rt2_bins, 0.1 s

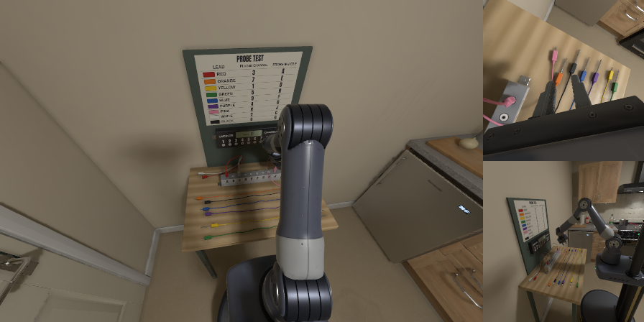R 526 -183 992, -4 -56 -83, -72 -56 41, 28. Base. Head -8 45. Camera 22 142 1609, 70 -10 -71, -14 -99 0

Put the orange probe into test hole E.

0 127 124 120 138 115 104 191 128 128 128 128 128
